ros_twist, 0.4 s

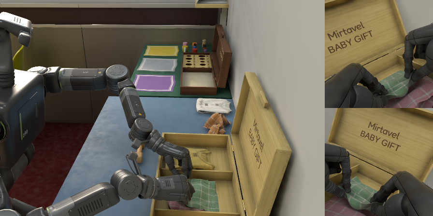R 672 -203 864, 34 38 -86, 91 10 40, 0, tips 15 36 124, 24 48 125, 7 48 124, -10 43 56, -22 42 51. L 671 -116 854, 34 -38 -86, -91 10 -41, 0, tips 18 -35 125, 25 -48 125, 6 -44 124, -10 -43 55, -22 -42 51. Base. Camera 672 -943 1561, -8 88 -47, 100 8 -1

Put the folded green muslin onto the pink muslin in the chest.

right_twist: {linear: {x: -0.008, y: -0.002, z: -0.001}, angular: {x: -0.01, y: 0.20, z: -0.01}}
right_gripper: {position: 0.028}
right_thumb: {thumb_x: -0.010, thumb_y: -0.117, thumb_z: 0.039}
right_index: {index_x: 0.015, index_y: 0.092, index_z: 0.022}
right_middle: {middle_x: 0.004, middle_y: 0.084, middle_z: 0.021}
right_ring: {ring_x: 0.000, ring_y: -0.009, ring_z: 0.022}
right_little: {little_x: 0.000, little_y: -0.003, little_z: 0.017}
left_twist: {linear: {x: -0.004, y: -0.001, z: -0.010}, angular: {x: 0.04, y: 0.21, z: 0.00}}
left_gripper: {position: 0.029}
left_thumb: {thumb_x: -0.012, thumb_y: 0.121, thumb_z: 0.040}
left_index: {index_x: 0.016, index_y: -0.096, index_z: 0.021}
left_middle: {middle_x: 0.005, middle_y: -0.088, middle_z: 0.022}
left_ring: {ring_x: -0.001, ring_y: 0.006, ring_z: 0.020}
left_little: {little_x: 0.001, little_y: 0.005, little_z: 0.017}
cmd_vel: {linear: {x: 0.000, y: 0.000}, angular: {z: 0.000}}
